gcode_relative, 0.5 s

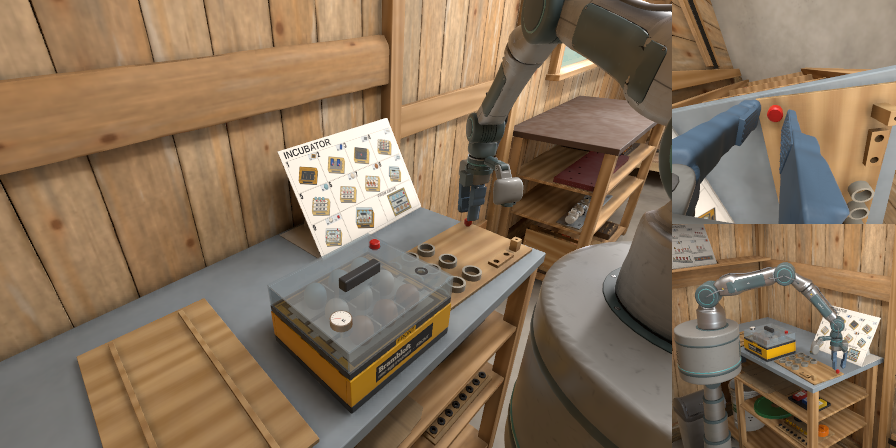R 651 -243 889, 0 1 -100, -99 12 0, 30. Base. Camera -115 449 1420, 82 -30 -49, -37 -93 -5

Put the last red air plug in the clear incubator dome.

G91 G1 X0.3 Y2.0 Z0.1
